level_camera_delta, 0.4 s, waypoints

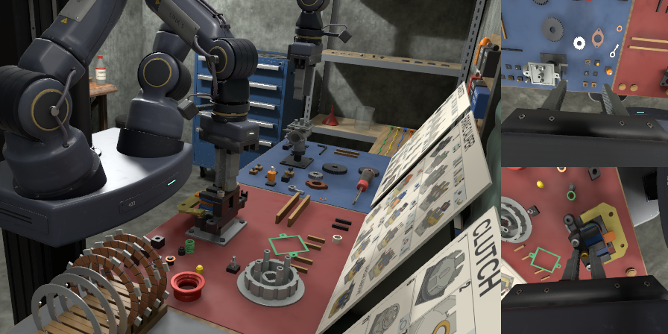R -23 306 749, 1 100 -1, -70 2 71, 16. L 144 187 1080, 0 100 0, -40 0 -92, 60. Base. Camera 411, 3 34 94, 100 -8 0

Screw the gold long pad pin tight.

R501500501500388500500 L500500500500500500500 B500500500
